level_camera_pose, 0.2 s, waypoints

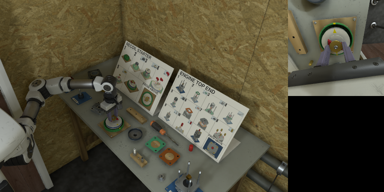R -170 981 995, 0 100 0, -65 0 -76, 35. Base. Camera 1886, 0 64 77, 100 0 0
R457745499500600500435500424035 B500500500

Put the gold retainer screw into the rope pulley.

R458746499500600500401500511000
